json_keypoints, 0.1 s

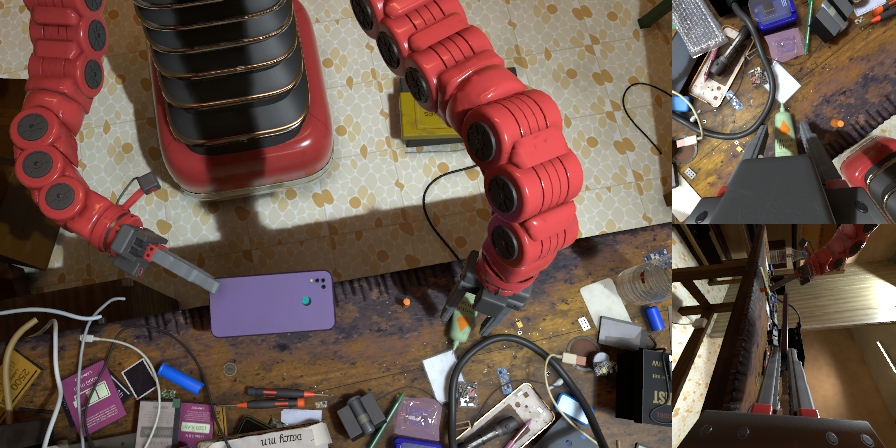R 634 -22 68, 63 78 -1, 14 -10 98, 9. L 740 315 37, 30 -18 -94, -52 -86 0, 46. Camera 782 123 888, -24 4 -97, 18 98 0
{"right": {"points": [559.0, -115.4, 69.1, 632.2, -20.4, 54.2, 636.2, -23.4, 82.5]}, "left": {"points": [704.4, 336.7, 149.8, 723.4, 286.9, 37.3, 757.3, 343.2, 37.3]}}

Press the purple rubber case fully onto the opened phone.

{"right": {"points": [552.0, -153.0, 34.5, 634.2, -65.5, 24.9, 634.5, -65.9, 45.1]}, "left": {"points": [704.4, 337.0, 149.7, 723.4, 287.2, 37.3, 757.3, 343.6, 37.3]}}
